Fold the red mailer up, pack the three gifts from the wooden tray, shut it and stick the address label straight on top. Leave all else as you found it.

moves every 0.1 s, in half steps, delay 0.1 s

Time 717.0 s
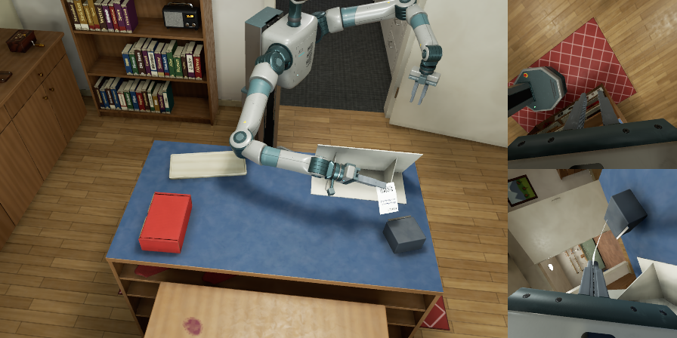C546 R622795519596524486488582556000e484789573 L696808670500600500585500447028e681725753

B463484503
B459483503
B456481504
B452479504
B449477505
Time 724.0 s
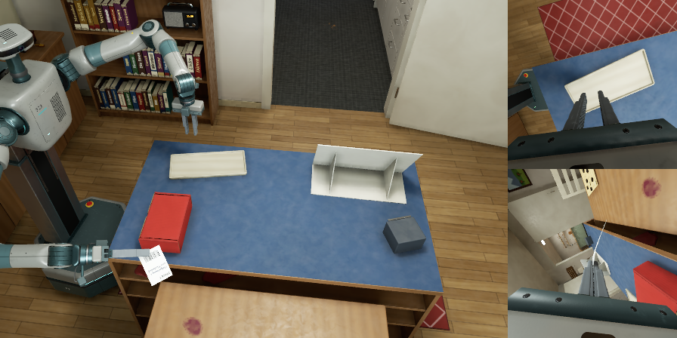C546 R409796443595524520469582548000e261788445 L426808610500600500598500480028e383725683

B500474506
B501480505
B501486503
B500493501
hold
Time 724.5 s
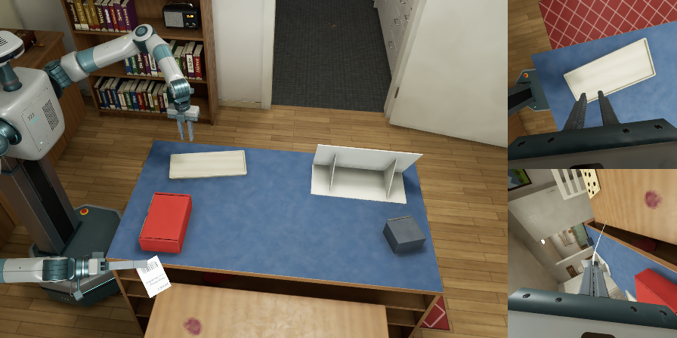C546 R409795433595524522468582548000e262788432 L423808600500600500598500482028e379725673

hold
hold
hold
hold
hold
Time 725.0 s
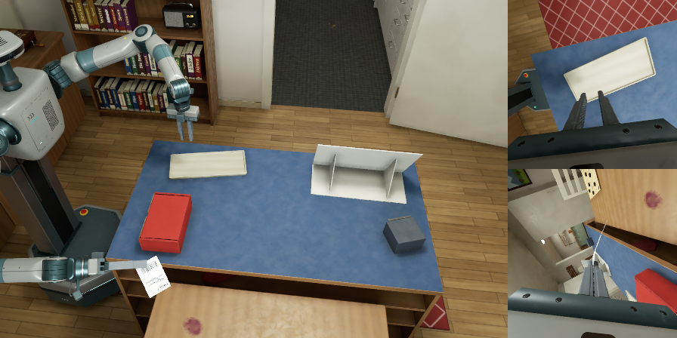C546 R409795433595524522468582548000e261788432 L423808600500600500598500482028e378725672

hold
hold
hold
hold
hold
